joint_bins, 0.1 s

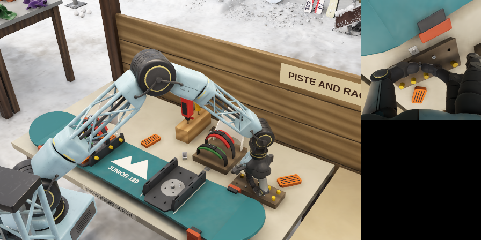R joints 44 51 -9 87 14 45 -104, 557 -569 36, 4 5 -100, 72 69 6, 3, tips 0 -16 158, 30 113 166, 0 11 160, -30 114 166. Torso joints 545. Base. Camera -652 -810 1239, 75 33 -58, 36 -93 -6

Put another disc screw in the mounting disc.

128 127 128 128 128 129 128 0 128 128 128 128 129 127 128 128 128 128 128 128 128 128 128 128
